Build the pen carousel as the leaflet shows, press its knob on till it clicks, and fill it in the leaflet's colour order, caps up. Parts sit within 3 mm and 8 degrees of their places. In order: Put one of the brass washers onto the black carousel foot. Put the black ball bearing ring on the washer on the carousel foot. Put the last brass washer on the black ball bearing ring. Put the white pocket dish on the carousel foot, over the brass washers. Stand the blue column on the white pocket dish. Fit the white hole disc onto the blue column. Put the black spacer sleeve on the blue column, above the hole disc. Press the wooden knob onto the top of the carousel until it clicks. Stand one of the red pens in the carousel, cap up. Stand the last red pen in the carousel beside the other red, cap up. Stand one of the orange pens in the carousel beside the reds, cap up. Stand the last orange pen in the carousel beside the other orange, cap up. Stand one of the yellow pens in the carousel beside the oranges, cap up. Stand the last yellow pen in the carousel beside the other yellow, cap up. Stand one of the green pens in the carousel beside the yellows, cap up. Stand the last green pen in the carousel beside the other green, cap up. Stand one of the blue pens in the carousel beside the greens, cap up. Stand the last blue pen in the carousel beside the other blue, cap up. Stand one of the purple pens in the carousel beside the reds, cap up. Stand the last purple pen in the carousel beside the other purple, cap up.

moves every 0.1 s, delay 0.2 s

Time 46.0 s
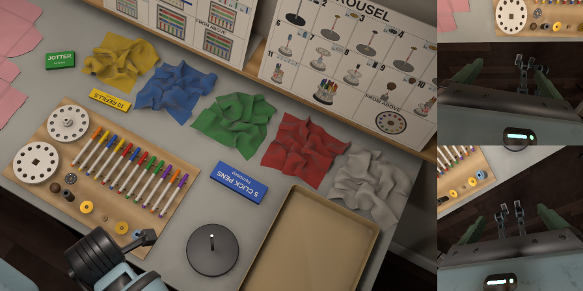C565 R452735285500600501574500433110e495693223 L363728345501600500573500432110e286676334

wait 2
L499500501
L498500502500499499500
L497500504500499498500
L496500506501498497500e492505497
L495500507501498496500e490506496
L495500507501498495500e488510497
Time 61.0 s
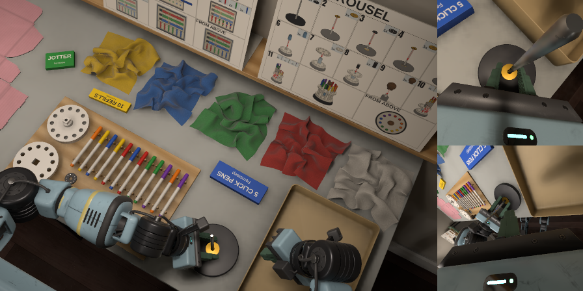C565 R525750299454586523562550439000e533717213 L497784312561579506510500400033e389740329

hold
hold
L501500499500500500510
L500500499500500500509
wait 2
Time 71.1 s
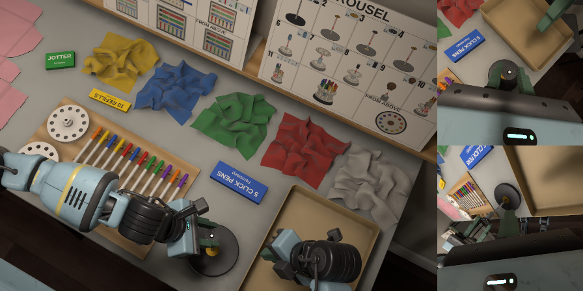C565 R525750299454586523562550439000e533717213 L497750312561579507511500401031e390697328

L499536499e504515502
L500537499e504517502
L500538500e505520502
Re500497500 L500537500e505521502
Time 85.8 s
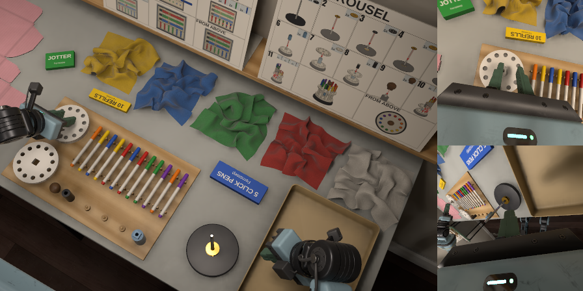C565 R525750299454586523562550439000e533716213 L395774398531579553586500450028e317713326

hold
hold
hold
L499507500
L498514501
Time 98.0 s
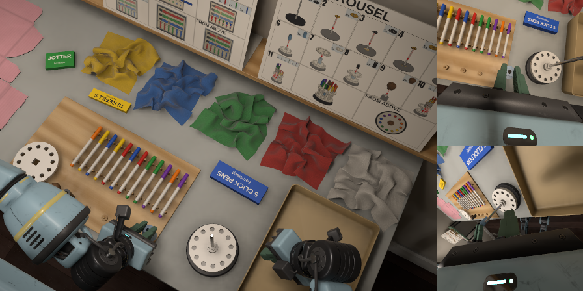C565 R525750299454586523562550439000e533716213 L462755317530579553587500451015e385686326

L539461493e526485478
L542469492500499500500e529492478
L543479493e533500478
L538491494e530504480
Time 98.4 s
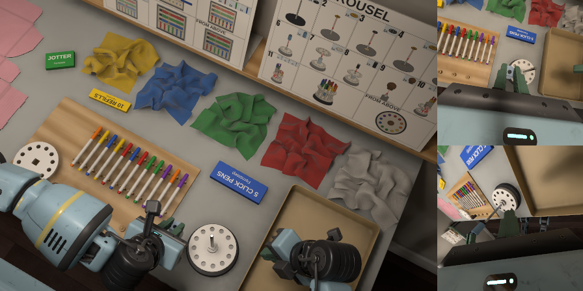C565 R525750299454586523562550439000e533716213 L479738314529579554588500452015e395679318

L530501495
L517504497
hold
hold
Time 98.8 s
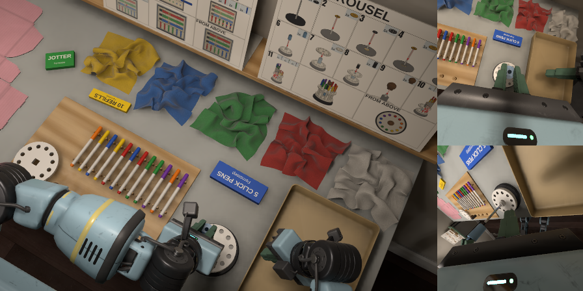C565 R525750299454586523562550439000e533716213 L495733311529579554588500453015e408681309

hold
hold
hold
hold
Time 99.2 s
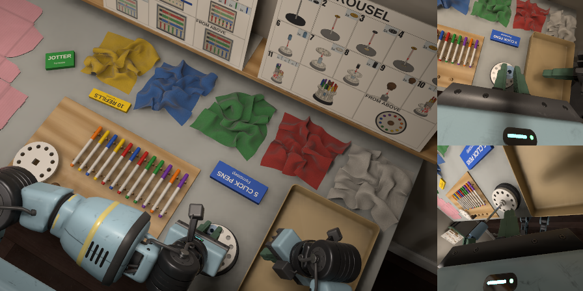C565 R525750299454586523562550439000e533716213 L496733311529579554588500453015e409681309

L499502502
L499504504
L500504503
L500502501
L500503500
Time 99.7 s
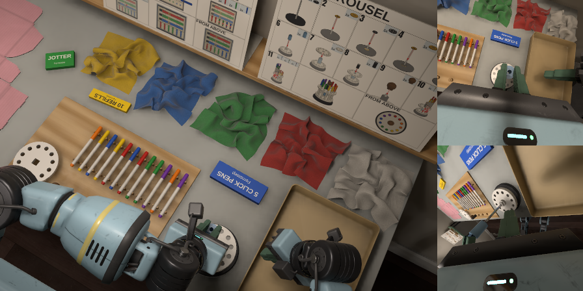C565 R525750299454586523562550439000e533716213 L496734312529579554588500453015e409682309

L500505500
L500506500
L500506500
hold
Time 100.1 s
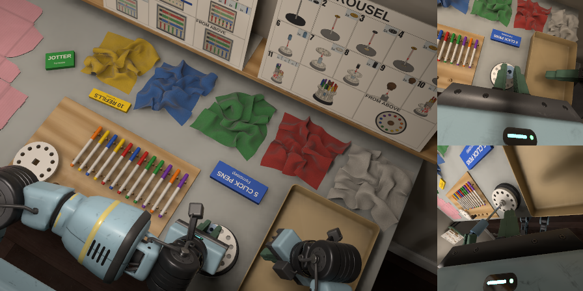C565 R525750299454586523562550439000e533716213 L496736312529579554588500453015e409682310

hold
hold
L500505500
L500512500
L500523499
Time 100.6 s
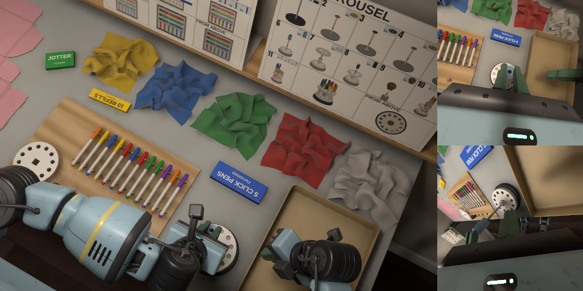C565 R525750299454586523562550439000e533716213 L496737312529579554588500453015e410683310

L500531499e505511502
L500536500e506515503
L500536500e506516503
L500532499e506515502
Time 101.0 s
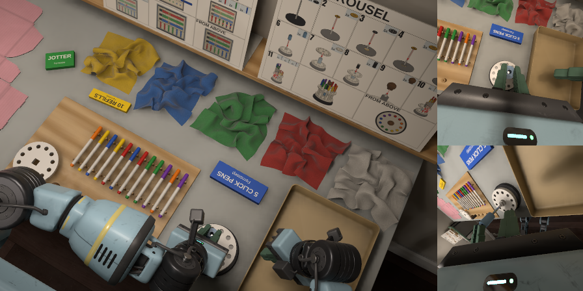C565 R525750299454586523562550439000e533716213 L496746312529579555588500453015e411687311

L500525499e504513502
L500517499e503509501
L500511499e502505500
L500505499
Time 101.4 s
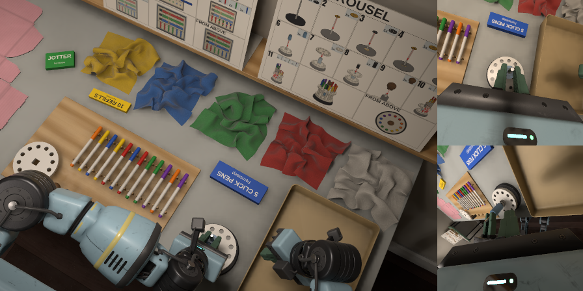C565 R525750299454586523562550439000e533716213 L496760313529579555588500453015e414693312

hold
hold
L500500499499500500511
hold
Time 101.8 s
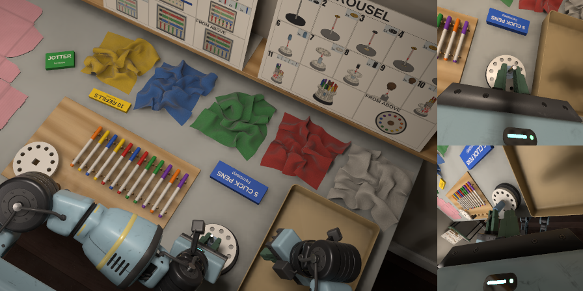C565 R525750299454586523562550439000e533716213 L496763313529578555588500453015e414695312

L500500500
hold
hold
hold
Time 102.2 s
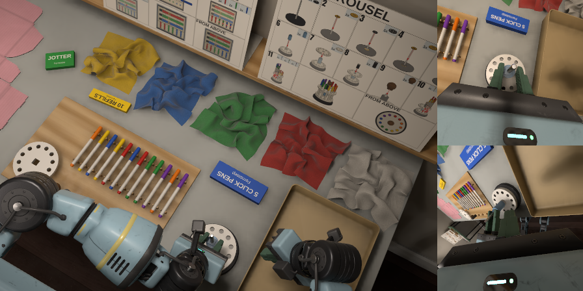C565 R525750299454586523562550439000e533716213 L496763312529579554588500453026e414695312

hold
L498494498
L496488494
L493480491
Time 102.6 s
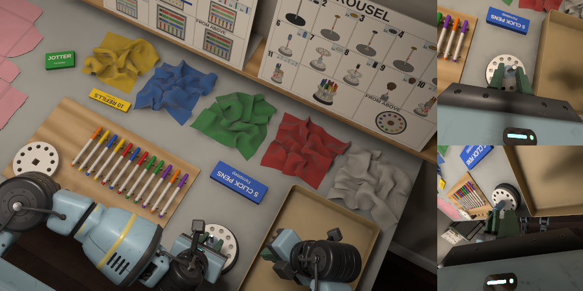C565 R525750299454586523562550439000e533716213 L496763312529579554588500453026e414695312

L488477490500502501500
L480481496498505501500e480483509
L471490506496507502500
L462499516495510503500
